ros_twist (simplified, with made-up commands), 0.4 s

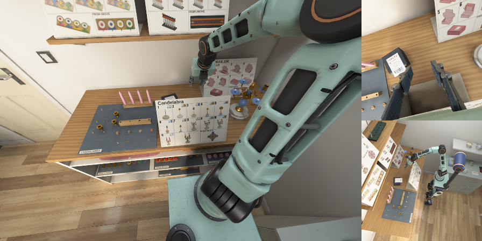R 578 -36 288, 45 -1 -89, -5 -100 -2, 51. Base. Head -7 53. Camera -6 126 716, 60 -7 -80, -12 -99 0

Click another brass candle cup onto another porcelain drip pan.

twist: {linear: {x: 0.017, y: 0.235, z: -0.046}, angular: {x: 0.00, y: -0.02, z: 0.34}}
gripper: {position: 0.051}
cmd_vel: {linear: {x: 0.000, y: 0.000}, angular: {z: 0.000}}
head: {pan: 0.00, tilt: 0.00}
